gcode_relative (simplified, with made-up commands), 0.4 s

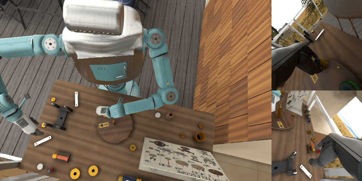R 414 -380 226, 0 0 -100, 87 50 1, 27, tips 15 18 124, 15 76 125, 6 43 74. L 330 -65 63, 1 0 -100, 23 97 0, 15, tips 16 -27 124, 16 -68 125, 6 -45 63. Base. Camera 577 82 1122, -34 6 -94, 10 99 2

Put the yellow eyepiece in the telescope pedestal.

T1 G91 G1 X0.0 Y0.0 Z0.0 A0.0 B0.0 C0.0 S26.7
T2 G91 G1 X-0.7 Y0.4 Z0.1 A0.0 B0.0 C0.0 S17.3
T2 M100 (thumb) -0.8 13.2 2.5
T2 M100 (index) -1.6 -13.8 2.7
